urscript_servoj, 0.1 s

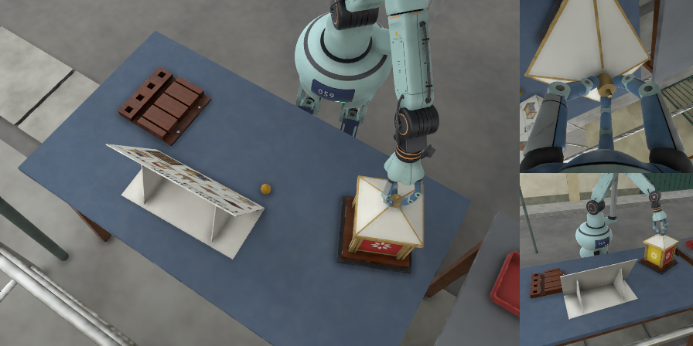R joints -28 19 105 -10 30 12, 486 252 264, 31 13 -94, 86 38 34, 23, tips 0 -20 146, 17 9 147, -17 9 147. Torso joints 290. Base. Camera 1073 67 1404, -43 -14 -89, -31 95 0
servoj([-0.4922, 0.3370, 1.8405, -0.1820, 0.5198, 0.2095])
rq_move(213)
set_thumb([0.000, -0.020, 0.146])
set_index([0.017, 0.009, 0.147])
set_middle([-0.017, 0.009, 0.147])
set_torso([0.290])
set_base([0.000, 0.000, 0.0000])

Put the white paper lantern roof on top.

servoj([-0.4915, 0.3453, 1.8450, -0.1854, 0.5064, 0.2136])
rq_move(239)
set_thumb([0.000, -0.010, 0.142])
set_index([0.003, 0.000, 0.140])
set_middle([-0.004, 0.002, 0.141])
